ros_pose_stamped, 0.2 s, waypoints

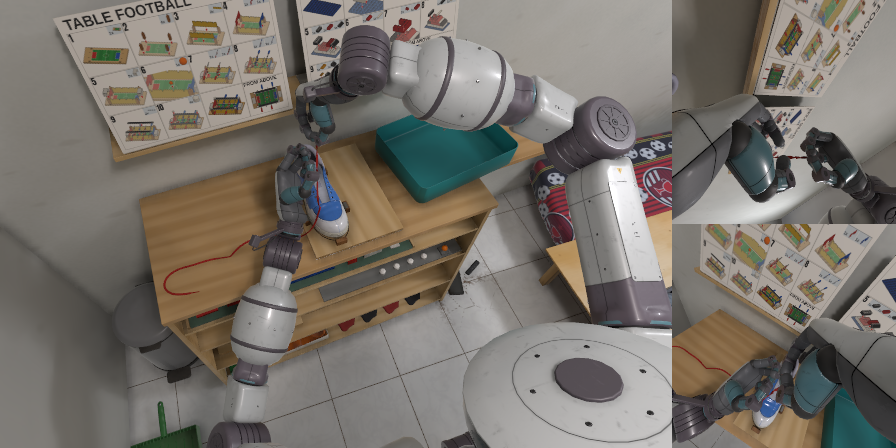R 793 78 1168, -14 14 -98, 98 14 -12, 0, tips 25 50 133, 29 64 135, 9 56 79. L 794 85 1116, -2 -61 79, -100 4 1, 7, tips 25 -39 133, 27 -78 136, 9 -55 92. Base. Camera 176 271 1826, 51 -20 -84, -37 -93 0
right_pose: {position: {x: 0.7926, y: 0.0779, z: 1.1676}, orientation: {x: -0.654, y: -0.750, z: -0.008, w: 0.098}}
right_gripper: {position: 0.0000}
right_thumb: {thumb_x: 0.0246, thumb_y: 0.0498, thumb_z: 0.1333}
right_index: {index_x: 0.0294, index_y: 0.0641, index_z: 0.1355}
right_middle: {middle_x: 0.0085, middle_y: 0.0563, middle_z: 0.0787}
left_pose: {position: {x: 0.7937, y: 0.0851, z: 1.1162}, orientation: {x: 0.228, y: -0.228, z: 0.652, w: 0.686}}
left_gripper: {position: 0.0071}
left_thumb: {thumb_x: 0.0246, thumb_y: -0.0386, thumb_z: 0.1328}
left_index: {index_x: 0.0267, index_y: -0.0776, index_z: 0.1356}
left_middle: {middle_x: 0.0088, middle_y: -0.0547, middle_z: 0.0924}
base: {forward: 0.0000, left: 0.0000, turn_left: 0.000}

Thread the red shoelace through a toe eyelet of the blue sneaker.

right_pose: {position: {x: 0.7930, y: 0.0776, z: 1.1698}, orientation: {x: -0.628, y: -0.770, z: -0.003, w: 0.110}}
right_thumb: {thumb_x: 0.0254, thumb_y: 0.0583, thumb_z: 0.1284}
right_index: {index_x: 0.0299, index_y: 0.0555, index_z: 0.1306}
right_middle: {middle_x: 0.0086, middle_y: 0.0564, middle_z: 0.0787}
left_pose: {position: {x: 0.7959, y: 0.0865, z: 1.1171}, orientation: {x: 0.206, y: -0.227, z: 0.637, w: 0.708}}
left_gripper: {position: 0.0068}
left_thumb: {thumb_x: 0.0247, thumb_y: -0.0395, thumb_z: 0.1336}
left_middle: {middle_x: 0.0088, middle_y: -0.0548, middle_z: 0.0925}
base: {forward: -0.0001, left: 0.0000, turn_left: 0.000}
